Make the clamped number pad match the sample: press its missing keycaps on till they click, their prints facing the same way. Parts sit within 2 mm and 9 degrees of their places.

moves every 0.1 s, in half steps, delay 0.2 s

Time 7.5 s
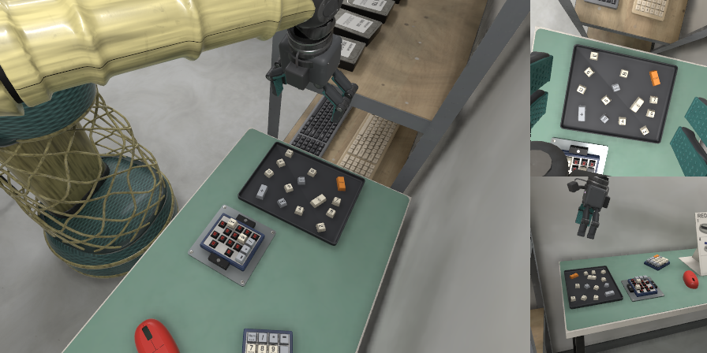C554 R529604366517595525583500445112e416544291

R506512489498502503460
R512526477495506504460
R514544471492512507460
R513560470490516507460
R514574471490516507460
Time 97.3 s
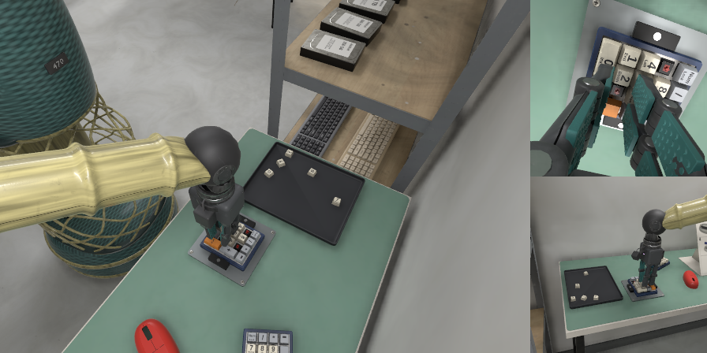C554 R487653323500600499588500452021e389554268

R499500502
hold
R500506500
R500512500
R500516500
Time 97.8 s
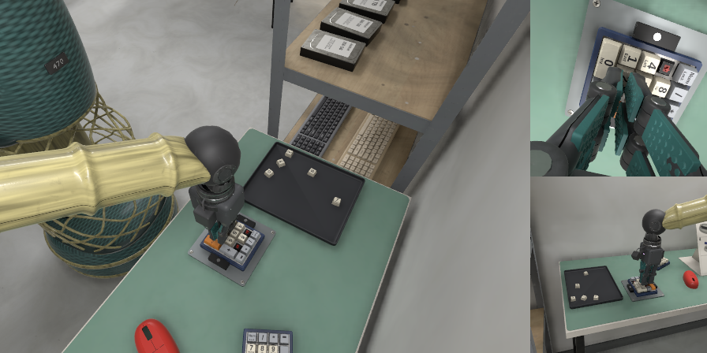C554 R488653323500600499588500452006e389554268

R499516502
R499518502
R499524502
hold
R500520500
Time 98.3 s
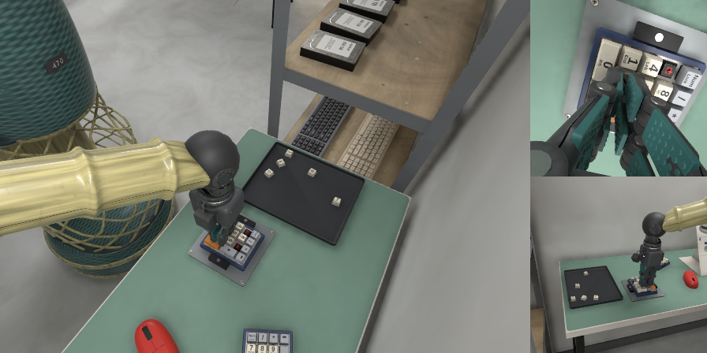C554 R487655323501600499588499452006e390555268

R500506500
R500490500500500500518
R499470502501500498500
R499458502
R500470503
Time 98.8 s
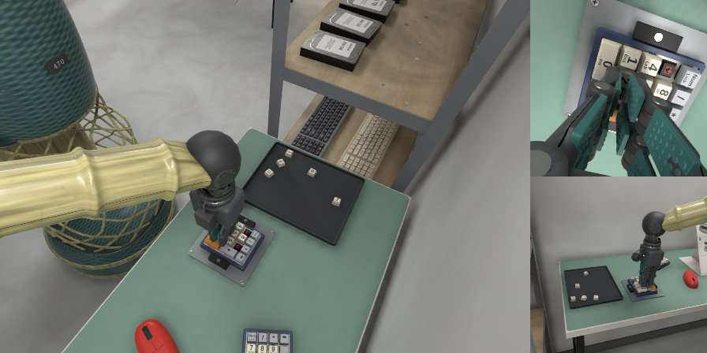C554 R488653323500600500588500452016e389555268

R502492501
hold
hold
hold
hold
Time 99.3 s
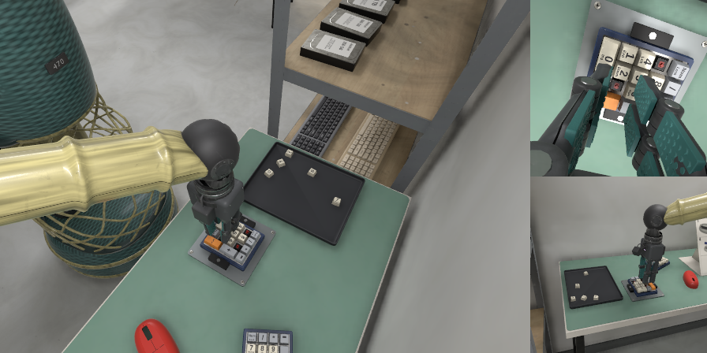C554 R488649323501600500588500452024e388553268

hold
hold
R515490506
R533480512
R551476518500498503500
R565478523
